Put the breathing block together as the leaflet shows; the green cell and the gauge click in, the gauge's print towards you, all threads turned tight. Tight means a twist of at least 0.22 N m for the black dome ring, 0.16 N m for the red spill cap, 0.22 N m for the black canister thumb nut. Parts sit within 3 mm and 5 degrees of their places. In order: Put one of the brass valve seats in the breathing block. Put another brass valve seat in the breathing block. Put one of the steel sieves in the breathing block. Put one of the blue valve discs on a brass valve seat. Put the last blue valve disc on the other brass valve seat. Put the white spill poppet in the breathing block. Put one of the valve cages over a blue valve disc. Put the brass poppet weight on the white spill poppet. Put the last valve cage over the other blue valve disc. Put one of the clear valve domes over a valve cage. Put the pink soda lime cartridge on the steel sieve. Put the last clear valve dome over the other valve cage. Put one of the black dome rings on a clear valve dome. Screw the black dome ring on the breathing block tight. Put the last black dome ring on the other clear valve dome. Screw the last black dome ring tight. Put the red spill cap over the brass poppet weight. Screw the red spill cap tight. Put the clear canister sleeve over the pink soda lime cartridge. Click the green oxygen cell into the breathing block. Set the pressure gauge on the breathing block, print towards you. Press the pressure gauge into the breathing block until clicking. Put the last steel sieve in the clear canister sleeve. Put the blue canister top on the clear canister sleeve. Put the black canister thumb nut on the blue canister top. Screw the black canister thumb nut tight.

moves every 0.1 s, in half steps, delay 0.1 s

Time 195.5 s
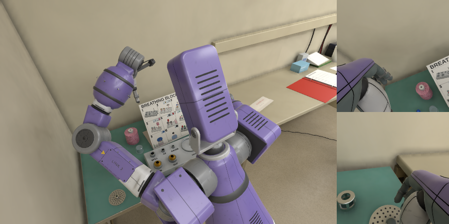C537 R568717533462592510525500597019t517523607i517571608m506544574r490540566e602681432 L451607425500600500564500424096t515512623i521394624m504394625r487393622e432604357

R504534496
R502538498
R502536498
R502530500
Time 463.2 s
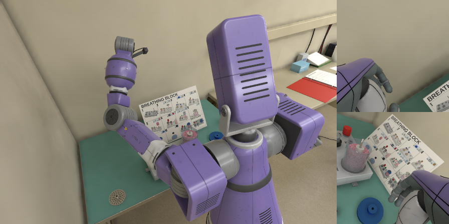C537 R586674460498600498414499552043t515517624i523576625m506576625r490540566e646665400 L446606462500600500543500410012t517472606i517434608m506457574r490459566e450605382

R500554582502524498500
R500556588502526498500
R498558590502528498500
R498558588502528498500
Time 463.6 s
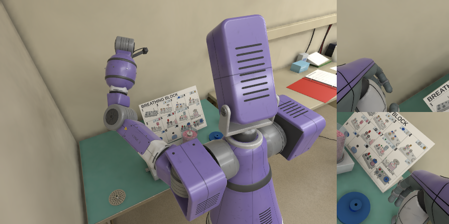C537 R586684476498600498424500565043t515517624i523576625m506576625r490540566e641666405 L446606462500600500543500410012t517472606i517434608m506457574r490459566e450605382

R498558588504528498500
R500556588504528498500
R500556584502526500500
R500552576502522500500
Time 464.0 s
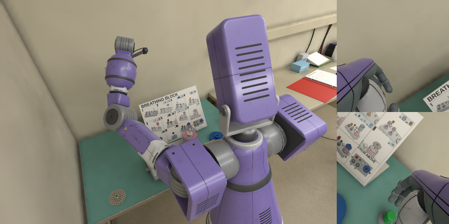C537 R586696494500600499438501578043t515517624i523576625m506576625r490540566e632668413 L446606462500600500543500410012t517472606i517434608m506457574r490459566e450605382

R499546554502518498500
R499538530502512498500
R500524512502508500500
R500510504
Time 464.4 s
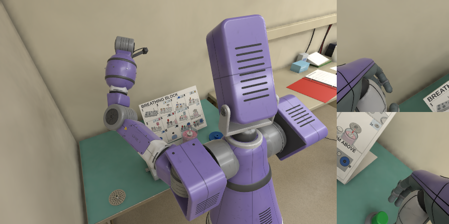C537 R585706505500600499448501586043t515517624i523576625m506576625r490540566e624669418 L446606462500600500543500410012t517472606i517434608m506457574r490459566e450605382

hold
hold
R500510502
R500522502502498498500
